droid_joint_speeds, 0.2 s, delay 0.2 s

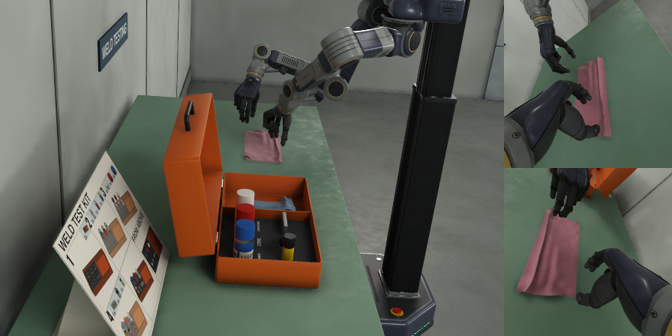R joints -12 27 19 80 28 -92 -69, 510 -102 70, 1 1 -100, 38 93 1, 54, tips 15 12 124, 23 82 125, 7 82 125, -10 40 66, -21 39 59. L joints 44 88 -130 103 85 -15 -11, 409 99 70, 1 0 -100, -38 92 0, 54, tips 15 -12 124, 24 -81 126, 6 -82 126, -10 -41 66, -21 -40 59. Torso joints 636. Base. Camera 555 2125 837, -3 -92 -40, -100 0 7

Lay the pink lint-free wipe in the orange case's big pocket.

[-0.09, 0.15, -0.15, -0.31, 0.08, -0.08, -0.33, 0.43, 0.000, 0.000, 0.000, 0.000, 0.000, 0.000, 0.000, 0.000, 0.000, 0.000, 0.000, 0.000, 0.000, 0.000, 0.000, -0.24, -0.31, 0.32, -0.29, 0.28, -0.52, -0.75, 0.43, 0.000, 0.000, 0.000, 0.000, 0.000, 0.000, 0.000, 0.000, 0.000, 0.000, 0.000, 0.000, 0.000, 0.000, 0.000, 0.004, 0.000, 0.000, 0.00]
